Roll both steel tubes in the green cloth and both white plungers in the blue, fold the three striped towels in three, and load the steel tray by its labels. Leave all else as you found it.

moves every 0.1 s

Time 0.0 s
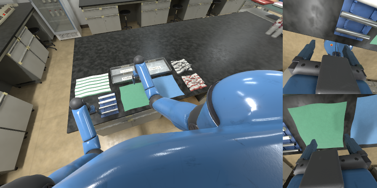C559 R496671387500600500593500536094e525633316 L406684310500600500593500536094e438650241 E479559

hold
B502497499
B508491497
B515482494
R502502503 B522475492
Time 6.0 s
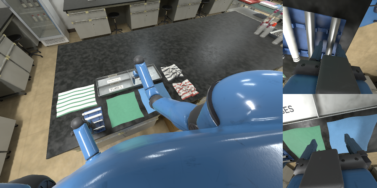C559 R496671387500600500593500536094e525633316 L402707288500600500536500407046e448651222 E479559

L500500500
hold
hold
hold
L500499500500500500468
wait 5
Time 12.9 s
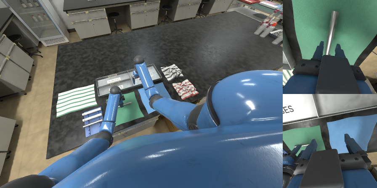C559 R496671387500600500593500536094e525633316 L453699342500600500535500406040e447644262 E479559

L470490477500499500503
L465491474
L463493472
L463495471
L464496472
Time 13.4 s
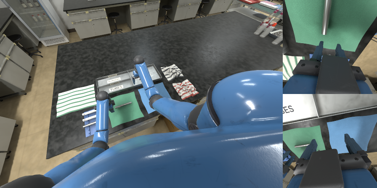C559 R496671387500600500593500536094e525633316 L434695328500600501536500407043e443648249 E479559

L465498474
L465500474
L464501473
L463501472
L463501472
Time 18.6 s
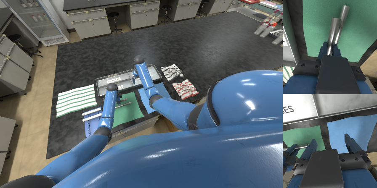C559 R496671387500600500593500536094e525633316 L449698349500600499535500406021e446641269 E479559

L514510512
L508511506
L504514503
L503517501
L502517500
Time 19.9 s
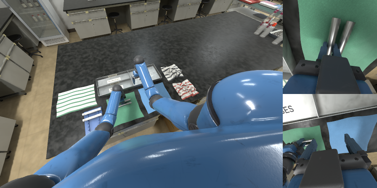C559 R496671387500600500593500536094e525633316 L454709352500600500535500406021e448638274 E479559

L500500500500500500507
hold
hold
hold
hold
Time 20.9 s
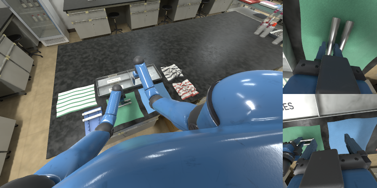C559 R496672387500600500590500543094e525633315 L454708352500600500535500406028e448638273 E479559

R496506498500488500491 L500491500
R495506497500486500500 L500490500
R494507497500485500496 L500491500
R494508498500485500500 L500492500
R494509497500485500496 L500493499
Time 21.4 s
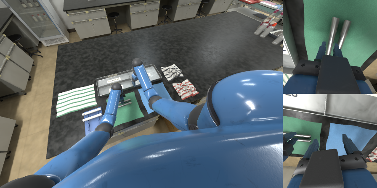C559 R493676386500600500575500566077e524633315 L454703353500600500535500406028e448638273 E479559

R494509497500485500500 L500495500
R493508497500486500496 L499496500
R492508496500486500500 L496497500
R492509495500485500495 L494498501
R491509495500485500500 L492498501
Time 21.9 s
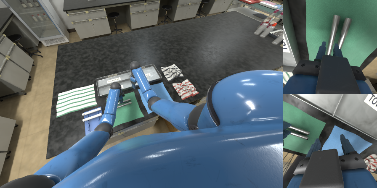C559 R488681384500600500554500584068e523634313 L452701353500600500535500406028e448638273 E479559

R490508494500485501495 L490497502500500500503
R489509494500484501500 L488498502
R489510494501484500495 L487498503500500500504
R489510493501484500500 L486498503
R488510493500484500494 L485498503
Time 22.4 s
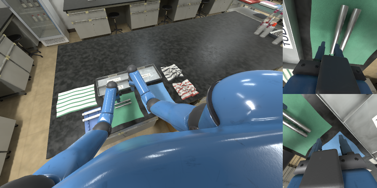C559 R482686380500600500526500597053e521635311 L445700354500600500535500406032e445637274 E479559

R488511493500484500500 L485499504
R488512493500484500495 L485499505
R487513493500484500500 L486499504
R486513493500483500495 L486499504
R486514493500483500500 L486500506
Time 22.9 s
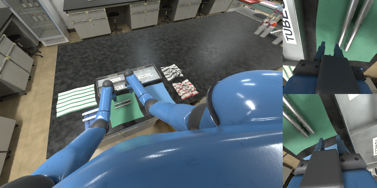C559 R475694377500600500495500600042e518635309 L437700357500600500535500406032e442636277 E479559

R485516494500483500493 L486503507
R483520495500482500500 L485508508
R481522495500482501500 L484512510
R486520496500487501500 L489513508
R492516499500493500500 L494511505
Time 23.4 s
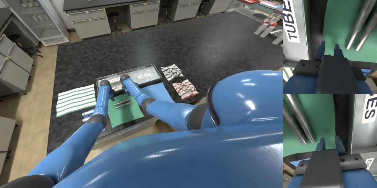C559 R467704374500600500466500594035e514632310 L430705361500600499535499406032e439631283 E479559

R497512500 L498510502
R500510499 L499508500
R500508499 L500506499
R500505500 L500504500
hold
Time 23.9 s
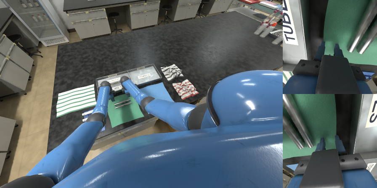C559 R466709374500600500465500594035e512631312 L429709362500600500535500406032e438629285 E479559

L500501500
hold
hold
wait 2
R500501499 L501500499
R501501497 L501501499
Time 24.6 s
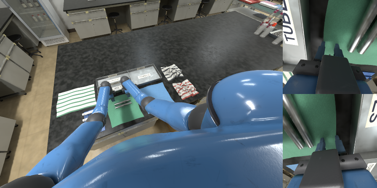C559 R466709374500600500465500594035e512631312 L430709361500600500535500406032e438629285 E479559

R501501496 L501503499
R501501498500500500497 L500503499
R500502500500500500496 L500503499500500500503
R500503501500500500509
R500504500 L500504499
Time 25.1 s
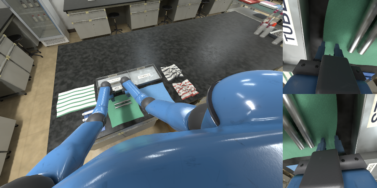C559 R466710374500600500465500594031e512631311 L430710362500600500535500406032e438629285 E479559

hold
R501503500
L500503499499500500497
hold
hold
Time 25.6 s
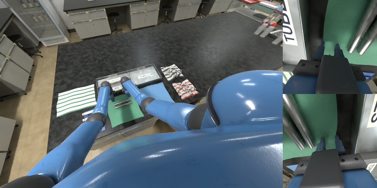C559 R466710374500600500465500594034e512631311 L430710362500600500535500406035e438629286 E479559

L500503499500500500509
hold
hold
hold
hold
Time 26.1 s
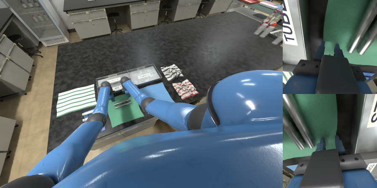C559 R466710374500600500465500594034e512631311 L430710362500600500535500406034e438629285 E479559

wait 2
R501503499500500500496 L500504499500500500496
R501504498 L500504498
R501504498499500500491 L501503497499500500492
R502503497 L501503497
R502503497500500499490 L501504497500500500496
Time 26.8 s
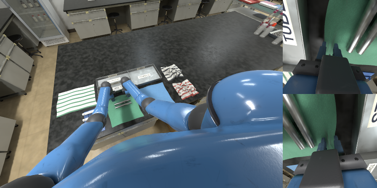C559 R467710373499600500465500594025e513632311 L430710361500600500535500406026e438630285 E479559

R502504497500500499496
R501503497500500500493 L501503496499500499495
R501503497 L501503496
R501503497499500500496 L500503497500500500496
R502503497 L500504497
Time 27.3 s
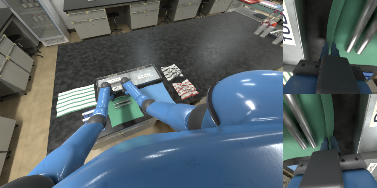C559 R467710372500600500466500594013e513633309 L430710360500600500535500406013e439631283 E479559

R502503498500500500496 L501504497499500500496
R502503497 L501503496
R501503497499500499497 L501504496499500500497
R501503497
R502504497 L501504496
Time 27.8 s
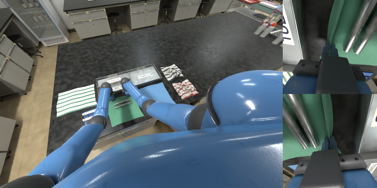C559 R467710371500600500466500594008e514634308 L431710359500600500534500406008e439632282 E479559

R502503497
R502503497 L501503496
hold
hold
L500504499
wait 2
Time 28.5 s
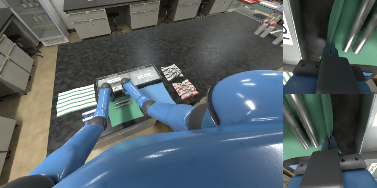C559 R468710371500600500466500594008e514634308 L431710359500600500534500406008e439633281 E479559

hold
R500500499501499500500 L500500498501499500500
R501497499502499501500 L500497497
R501493499502500501500 L501493496502500501500
R501490499503500501500 L501490496504500501500
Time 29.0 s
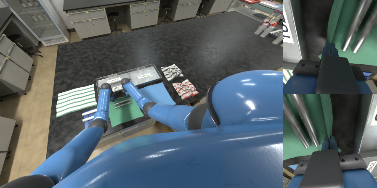C559 R468708370499600503465497594008e516636305 L431708357499600503535503406008e440635277 E479559

R500489498504500501500 L502490495504500501500
R501490497504500501500 L502490495504500502500
R501491496504500502500 L502491494504500502500
R502491494504500502500 L503491492504500502500
R504491491505500502500 L504490491505500502500
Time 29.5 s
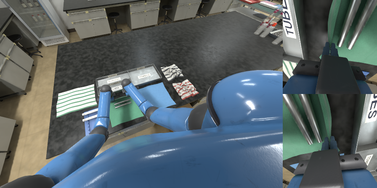C559 R469702368496599511465488593008e520641299 L433702353496599511535512407008e442641268 E479559

R504491489506500502500 L504491490505500502500
R504493489506500502500 L504493489505500502500
R504495489506500502500 L504496489506500502500
R504499489506500502500 L503499490507500502500
R504500489506500502500 L504500490507500502500
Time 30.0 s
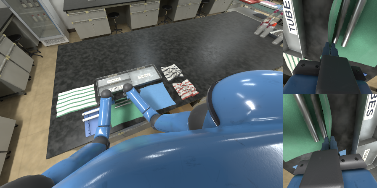C559 R471700362492597522466476591008e526646288 L435700348492597523534524409008e443646256 E479559

R505501489507500502500 L505500489506500503500
R505501489507500503500 L504501488506500503500
R504501489506500503500 L504501489506500502500
R504501489505500502500 L504501489505500502500
R504502490504500501500 L504502490504500502500
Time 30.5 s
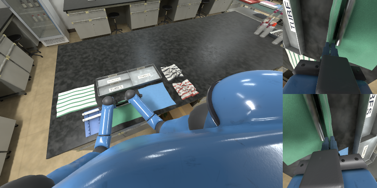C559 R473700356488593533467464588008e534650278 L437700342488594533533535412008e445650244 E479559

R504502490503499501500 L503502490504500501500
R504502490503500501500 L503502490504500501500
R504502490503500501500 L504502490503500501500
R503502491503500501500 L504502490502500501500
R503502491502500501500 L503502492502500501500
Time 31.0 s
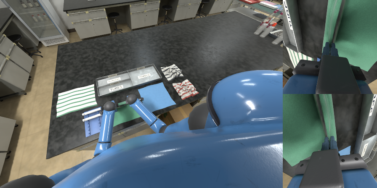C559 R475701350486591538468459585008e539651272 L439701337486591538532541414008e445651235 E479559

R503502493 L502502494
R502502496501500500500 L502501495501500500500
R501501498 L501501497
hold
hold
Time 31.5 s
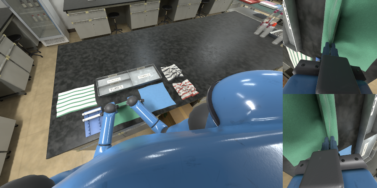C559 R476702349485591539468458585008e541651269 L439702335486591539532542415008e445651232 E479559

hold
R500500500498500500500 L500500500499500500500
R500500500497500499506 L501500500497500500506
R501500499496500498500 L501500499496500499500
R500500499495500498514 L501500499495500498514
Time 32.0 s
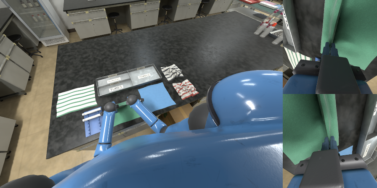C559 R476702348487593535467463587012e540651271 L440702335487593535533538413013e445651234 E479559

R500499499494501498500 L501500499494500498500
R500499498494501498511 L500499499494500498509
R501500498494500498500 L500500498494500498500
R501500497493500498507 L501500497493500498508
R502500496493500497500 L502500496492500497500
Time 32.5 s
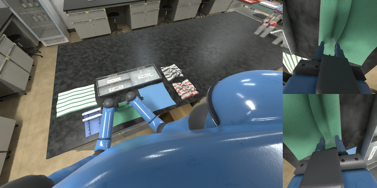C559 R476702347491597523467475591037e537650275 L440702334491597523534525409037e445650239 E479559

R501500497493500497507 L502500496492500497507
R501500496492500497500 L501500496493500497500
R502500496492500497507 L501500496493500497507
R501499496493500498500 L501499497493500497500
R501499496493500498507 L501499497493500498507
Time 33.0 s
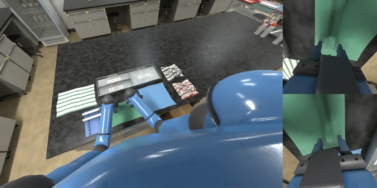C559 R477702345496599510466489593057e533649279 L441702332496599510535511407057e445649245 E479559

R502499497494500497500 L502499497493500498500
R502500497494500497504 L502500496494500497504
R501500497494500498500 L501500497495500498500
R500499498496500499500 L500499498496500499500
R500500499498500499500
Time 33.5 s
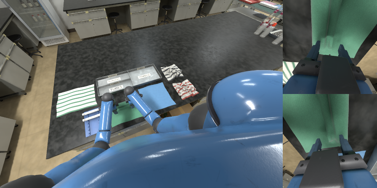C559 R478702344500600500465500594062e530648283 L441702330499600500535501406062e444648250 E479559

hold
hold
R498499502500500500495 L501499503500500500495
R495498504500500500488 L502499507500500500487
R493498507 L502498510
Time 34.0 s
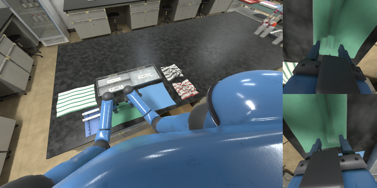C559 R476701345500600500465500594054e529648285 L442701332499600500535501406059e444648252 E479559

R493498509500500500480 L501498512500500500480
R493498510 L500498513
R493499511500500500493 L499498513500500500492
R494499512 L497500513
R494500513500500500493 L496500515500500500493
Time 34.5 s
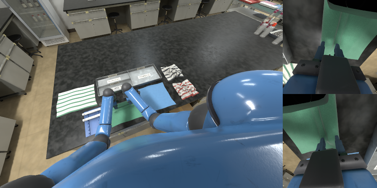C559 R473701351500600500465500594028e525645290 L441701339499600500535500406028e444645259 E479559

R494501515 L495501515
R494501515 L494501515
R496501512 L495502512
R498502507 L497502507
R499502504 L498502503
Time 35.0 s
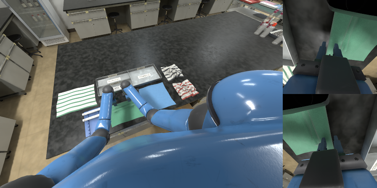C559 R470702357500600499465501594027e521642295 L439702346499600500535500406027e443642265 E479559

R499502502 L499502502
R499502501 L500502501
R499502501 L500502501
hold
R500500500
hold
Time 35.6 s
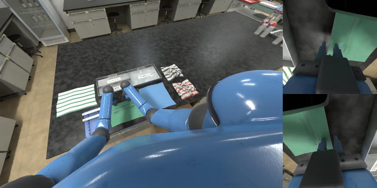C559 R470703358500600500465500594027e520642296 L439703346499600500535500406027e443642266 E479559

hold
hold
hold
L500501500
R500501500
L500501500
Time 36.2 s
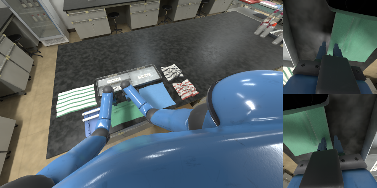C559 R470703358500600500465500594027e520642296 L439703346499600500535500406027e443642266 E479559

L500502500
hold
R500501499 L500501499
R501501498 L501502498
R502501496 L501502496
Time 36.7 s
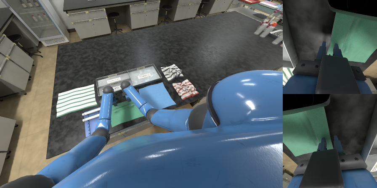C559 R470704358500600500465500594027e520642296 L439704346499600500535500406027e443642266 E479559

R502501495 L502502495
R502502495 L502502495
R502502495 L502502494
R502501495 L502501494
R502501495 L502501494
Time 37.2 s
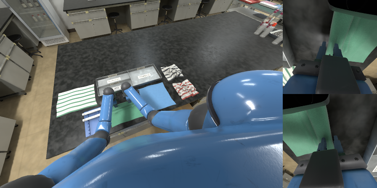C559 R471704355500600500465500594027e522643294 L440705343499600500535500406027e444643263 E479559

R502501494 L502501494
R502501494 L502501494
R502500494 L503500494
R502501494 L503501494
R503501494 L502502494
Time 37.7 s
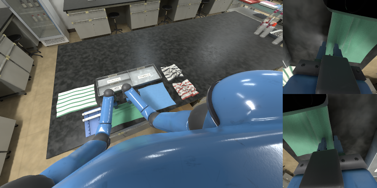C559 R472705352500600500465500594027e524645291 L441705340499600500535500406027e444645260 E479559

R503501493 L502502494
R502501493 L503501494
R502501494 L503501494500500500497
R502501494 L502502494
R502501494 L502502494
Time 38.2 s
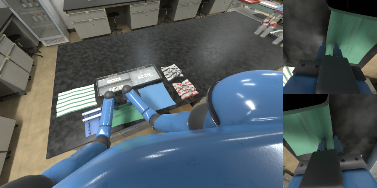C559 R474705348500600500465500594027e526646288 L442706337499600500535500406024e444646257 E479559

R502501494 L502501494500500500509
R502501494 L502501494
R502501495 L502502494
R502502495500500500497 L502502495
R502502495 L502502495
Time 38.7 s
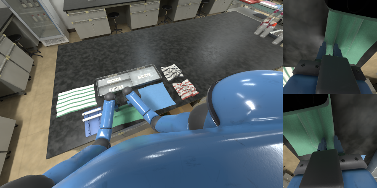C559 R475706345500600500465500594027e527647286 L443707334499600500535500406026e445647254 E479559

R502501495 L502501496
R502501496500500500496 L501500496
R501501498500500500509 L501500497
hold
L500500500
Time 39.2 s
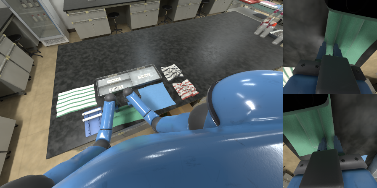C559 R475707344500600500465500594026e528648284 L444707332499600500535500406026e445648252 E479559

hold
hold
hold
R500499500500500500505 L500499500500500499505
R500497500500500500508 L500497501500500499508
R500495500 L499494501
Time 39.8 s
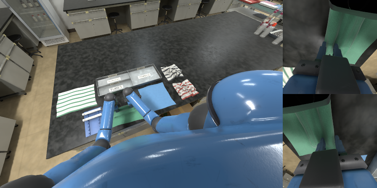C559 R475706344500600500465500594034e528648284 L444707333500600500535500406031e445647252 E479559

R500492500 L499491500
R501487499 L500485498
R501483497 L501481496
R503487493 L501486493
R505493490 L501493490
